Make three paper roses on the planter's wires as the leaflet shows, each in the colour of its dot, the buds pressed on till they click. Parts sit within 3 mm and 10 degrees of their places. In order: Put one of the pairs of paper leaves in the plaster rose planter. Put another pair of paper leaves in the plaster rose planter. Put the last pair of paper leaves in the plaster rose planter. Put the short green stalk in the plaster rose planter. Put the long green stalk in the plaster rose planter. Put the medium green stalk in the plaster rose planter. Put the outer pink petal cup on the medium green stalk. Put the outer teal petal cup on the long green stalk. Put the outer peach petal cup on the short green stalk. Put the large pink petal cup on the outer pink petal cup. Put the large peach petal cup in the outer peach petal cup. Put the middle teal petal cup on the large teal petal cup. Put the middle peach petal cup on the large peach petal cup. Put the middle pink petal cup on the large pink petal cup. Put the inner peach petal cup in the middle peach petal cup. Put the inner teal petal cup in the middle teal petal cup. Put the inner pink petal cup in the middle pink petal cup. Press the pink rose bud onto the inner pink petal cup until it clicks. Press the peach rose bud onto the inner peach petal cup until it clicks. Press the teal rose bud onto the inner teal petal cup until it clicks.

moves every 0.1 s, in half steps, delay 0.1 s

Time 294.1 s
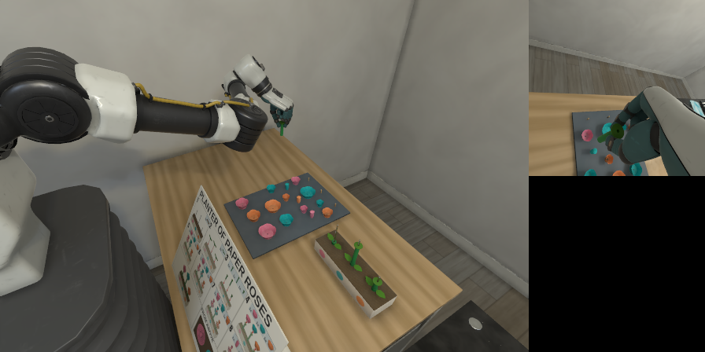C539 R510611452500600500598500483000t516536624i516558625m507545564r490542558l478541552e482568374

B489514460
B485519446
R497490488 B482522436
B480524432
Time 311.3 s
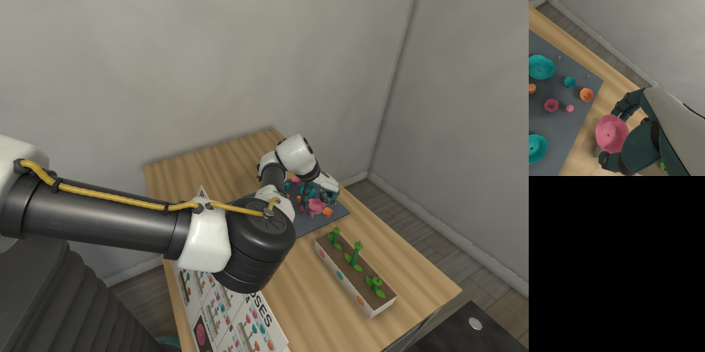C539 R532638377490599490594512531052t515513625i524579625m506580625r490540564l478539557e490571296

R526466470499560491500
R523466469499558491500
R520466468499558491500t501502499
R519468467500558493500m500499500
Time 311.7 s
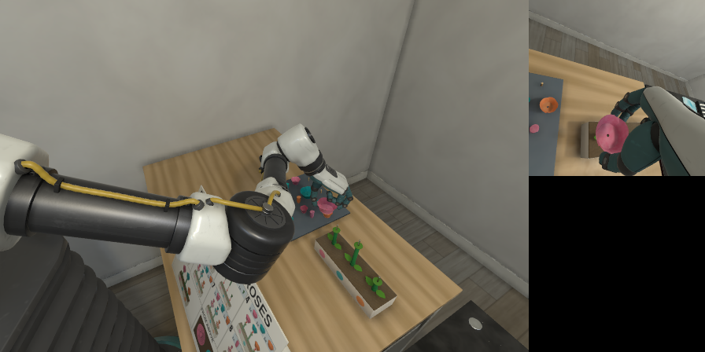C539 R538631371493600494599506488052t515513625i524579625m506580625r490540564l478539557e489571299

R518470465500558493500t501502500
R515470464500558493500t500501500
R512476466500558493500
R510486470502552492500
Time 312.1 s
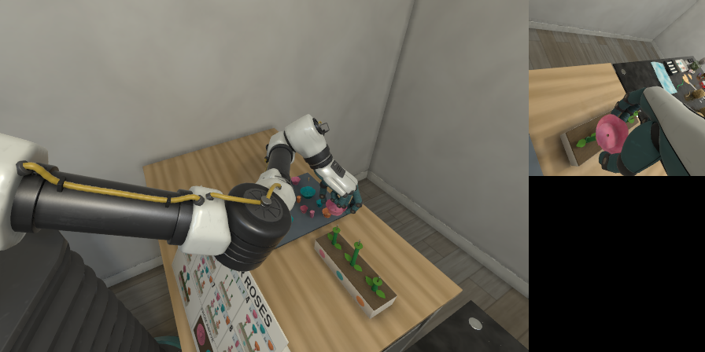C539 R542626365496600497585502448052t515513624i524579625m506580625r490540564l478539557e489571304

R504496476503544493500t500501500l501500501
R498504482502532496500
R497508488503522498500r500500501
R497510492
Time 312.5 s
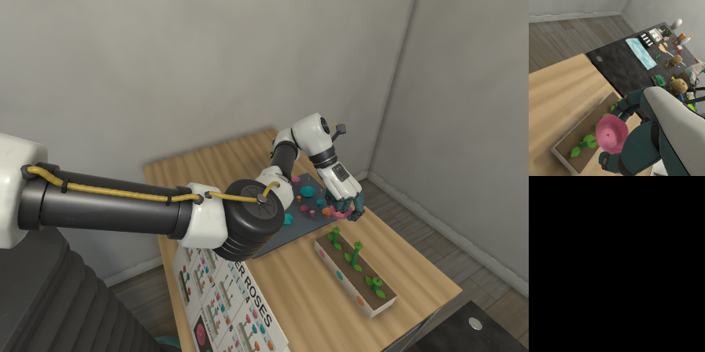C539 R544626360499600499567500426052t515513624i524579625m506580625r490540564l479539558e486573308

R498508497
Rt500501500
hold
R497496499
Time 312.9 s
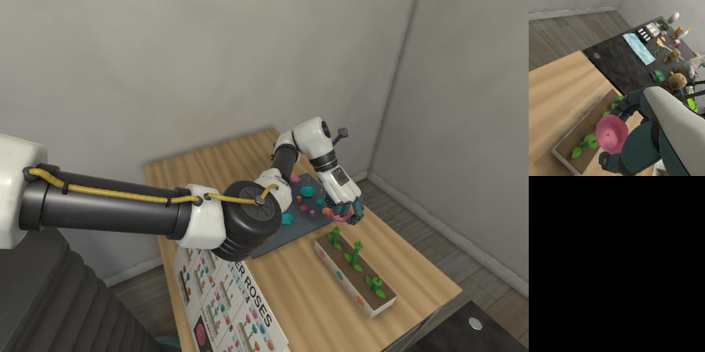C539 R544628360500600500565500424052t515513624i524579625m506580625r490540565l479539558e485574309

hold
hold
R497504499
R497514502
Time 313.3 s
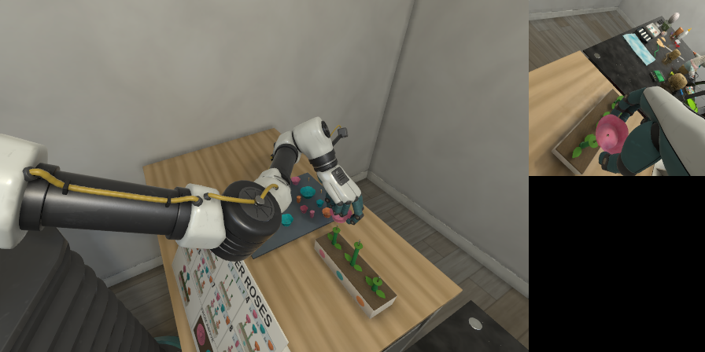C539 R544628360500600500565500424052t515513624i524579625m506580625r490540565l479539558e485574309

R495526503
R494528502
R495522496
R497512495
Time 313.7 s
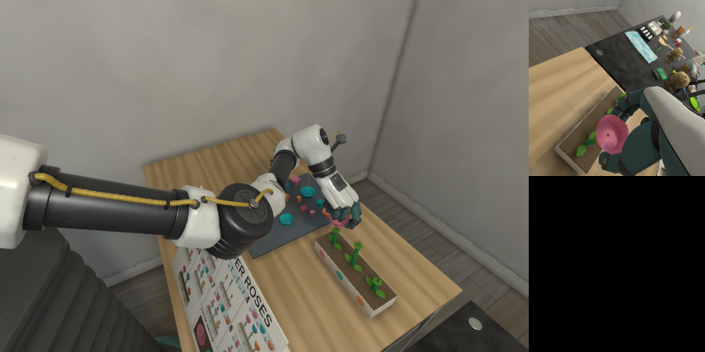C539 R543634361500600500565500424052t515513624i524579625m506580625r490540565l479539558e482578312

R498504494
R497502495
R496502498
R497506499
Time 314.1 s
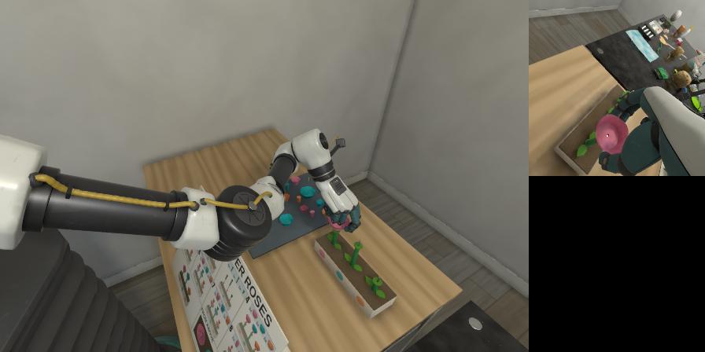C539 R543636360500600500565500424052t515513624i524579625m506580625r490540565l479539558e481579311

R497512499
R496518498
R496516498
R497508499
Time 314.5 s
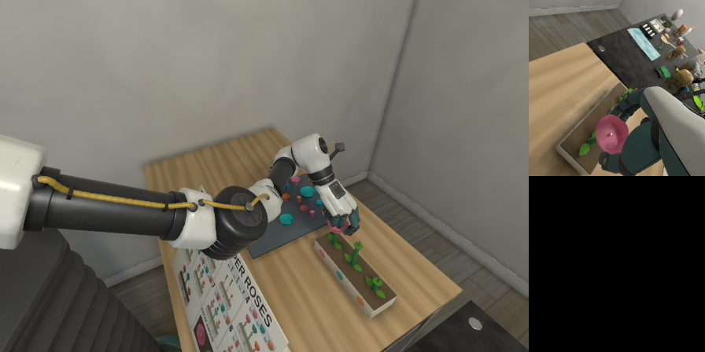C539 R543640360500600500565500424052t515513624i524579625m506580625r490540565l479539558e480580313

hold
hold
hold
hold
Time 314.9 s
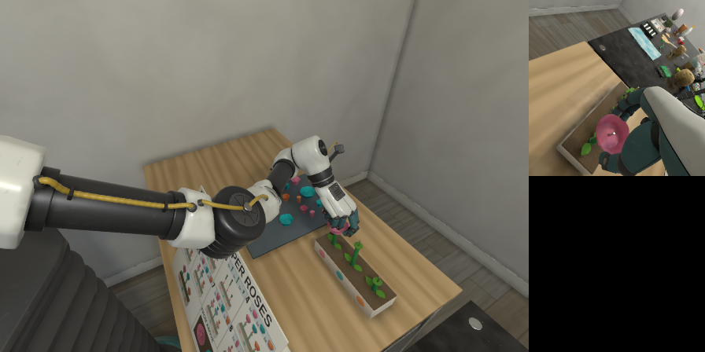C539 R543641360500600500565500424052t515513624i524579625m506580625r490540565l479539558e479581314

R498496497
R497494495
Ri500501500
Rm500501500
hold
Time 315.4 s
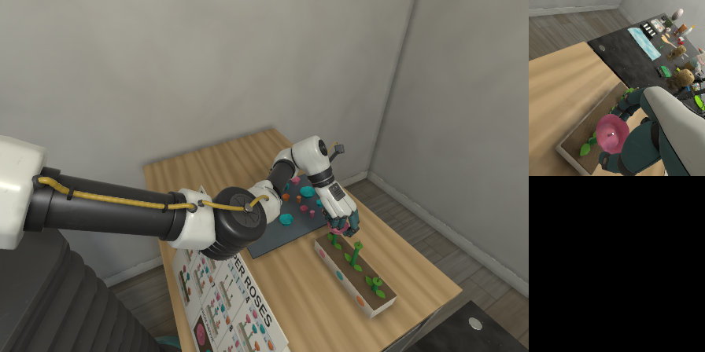C539 R543641360500600500565500424052t515513624i524579625m506579625r490540565l479539558e479581313

hold
Rt500499500
Rt500497500i500503500m500503500r500500501l500500501
Rt500494500i500506500m500506500
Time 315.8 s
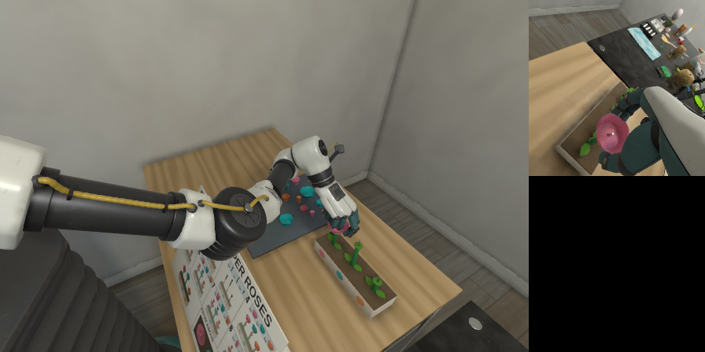C539 R543641360500600500565500424052t515513624i524580625m506580625r490540565l479539558e479581313

Rt500494500i500507500m500506500
hold
Ri500502500
Rm500501501
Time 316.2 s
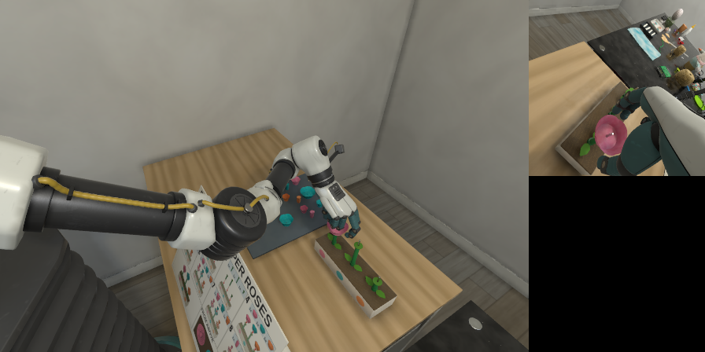C539 R543641360500600500565500424066t515507624i524587625m506587625r490540566l479539559e479581313

hold
R496492498
R496482498
R497464499
R499442498
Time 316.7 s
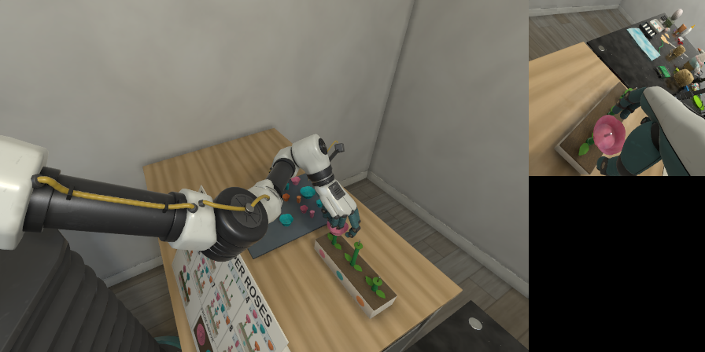C539 R543639360500600500565500424066t515506624i524587625m506587626r490540566l479539559e480580312

R498428497
R498422497
R496432498
R497446499
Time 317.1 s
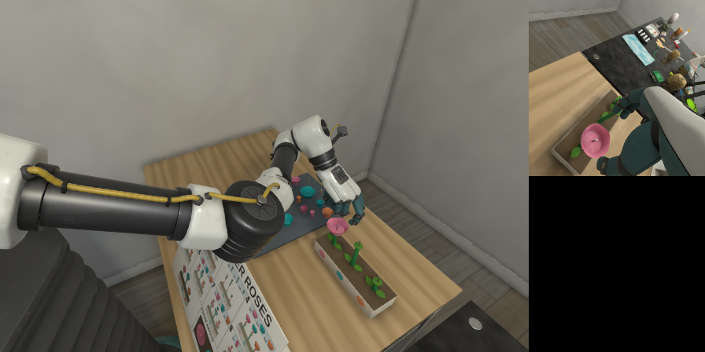C539 R544625360500600500565500424066t515506624i524587625m506587626r490540566l479539559e486573308

R497466499
R496478498
R496486498
hold
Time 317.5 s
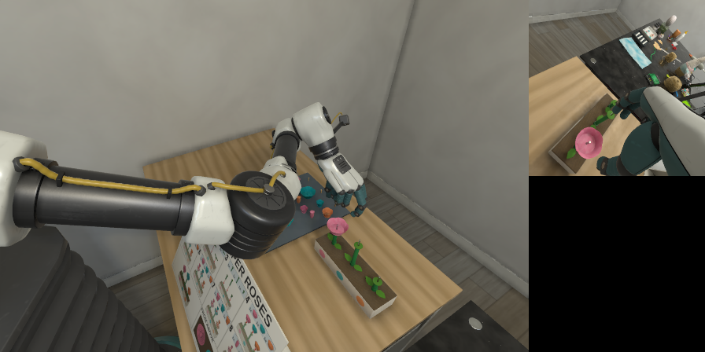C539 R543619360500600500565500424066t515506624i524587625m506587626r490540566l479539559e490568306

hold
hold
B503499504
B511497516
B522493533
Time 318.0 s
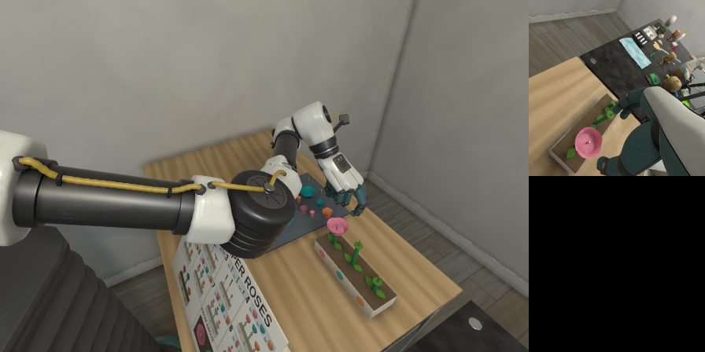C539 R543619361500600500565500424066t515506624i524587625m506587626r490540566l479539559e490567306

B532490548
B540489557
B543488561
B541488560
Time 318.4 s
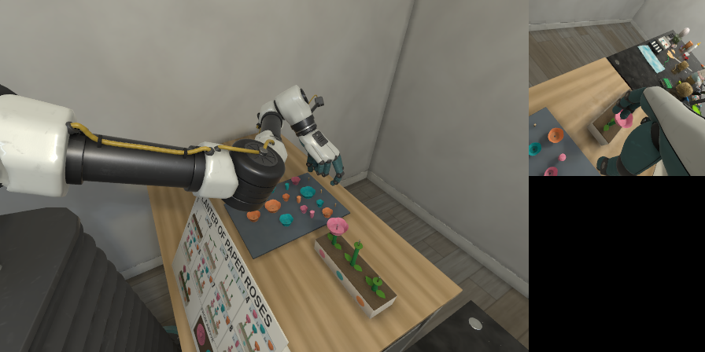C539 R534619395499600500574501433066t515506624i524587625m506587626r490540566l479539559e487568335

B536490554
B528493542
B518496527
hold
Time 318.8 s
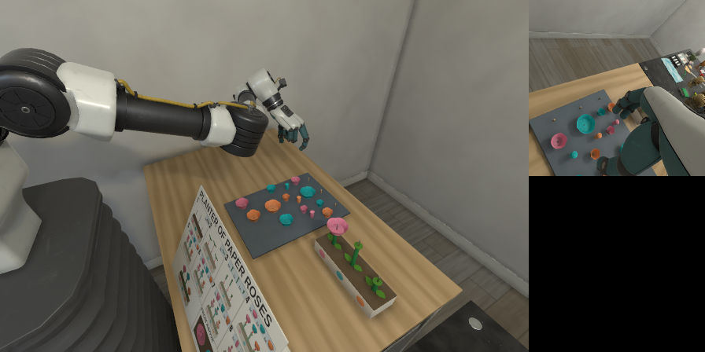C539 R516619437500600499584500446066t515506624i524587625m506587626r490540566l479539559e481567368

hold
hold
hold
hold
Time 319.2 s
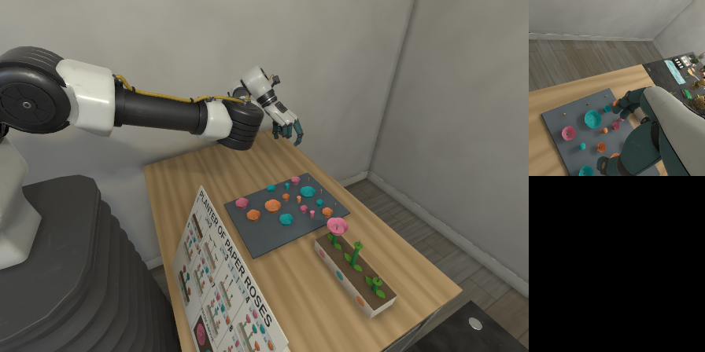C539 R513618439500600500585500447066t515506624i524587625m506587626r490540566l479539559e480566371

hold
hold
hold
hold
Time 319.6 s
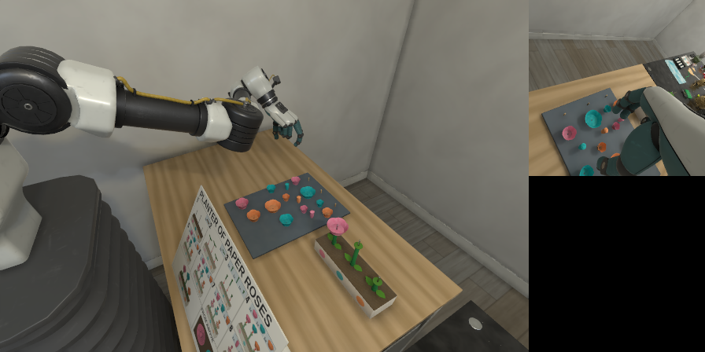C539 R513619440500600500585500447066t515506624i524587625m506587626r490540566l479539559e479567372

R505502497502496499500
R517512501502490499500
R533532500501482497500
R546548494500476493500
